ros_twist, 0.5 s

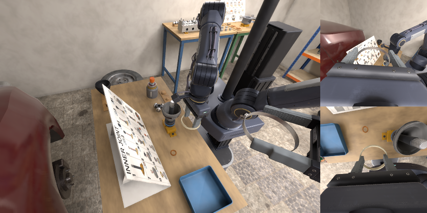R 321 200 179, 0 0 -100, 9 -100 0, 57. L 327 435 438, 59 -79 -18, -80 -60 0, 92. Base. Camera 574 539 656, -22 -67 -71, -96 28 4

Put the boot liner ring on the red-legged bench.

right_twist: {linear: {x: -0.025, y: 0.057, z: -0.209}, angular: {x: 0.00, y: 0.00, z: 0.00}}
right_gripper: {position: 0.064}
left_twist: {linear: {x: 0.000, y: 0.000, z: 0.000}, angular: {x: 0.00, y: 0.00, z: 0.00}}
left_gripper: {position: 0.080}
cmd_vel: {linear: {x: 0.000, y: 0.000}, angular: {z: 0.000}}
